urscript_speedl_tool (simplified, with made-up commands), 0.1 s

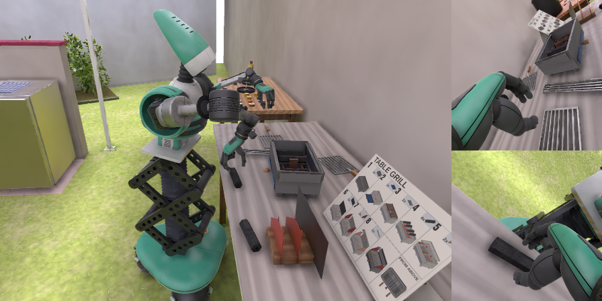R 58 633 1092, 24 97 4, -95 25 -18, 51, tips 15 14 124, 24 80 125, 6 80 125, -10 40 66, -22 39 60. L 239 499 1530, 22 94 -27, -52 35 78, 32, tips 15 -23 124, 24 -70 125, 6 -70 126, -10 -41 66, -22 -39 60. Base. Camera 709, 1 45 89, 100 -2 0

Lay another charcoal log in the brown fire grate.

right: speedl(in_tool([-0.008, 0.017, 0.042, 0.00, 0.00, 0.00]), a=5)
right: rq_move(119)
right: set_thumb([0.000, 0.000, 0.000])
right: set_index([0.000, 0.000, 0.000])
right: set_middle([0.000, 0.000, 0.000])
right: set_ring([0.000, 0.000, 0.000])
right: set_little([0.000, 0.000, 0.000])
left: speedl(in_tool([0.000, 0.000, 0.000, 0.00, 0.00, 0.00]), a=5)
left: rq_move(169)
left: set_thumb([0.000, 0.000, 0.000])
left: set_index([0.000, 0.000, 0.000])
left: set_middle([0.000, 0.000, 0.000])
left: set_ring([0.000, 0.000, 0.000])
left: set_little([0.000, 0.000, 0.000])
set_base([0.000, 0.000, 0.00])
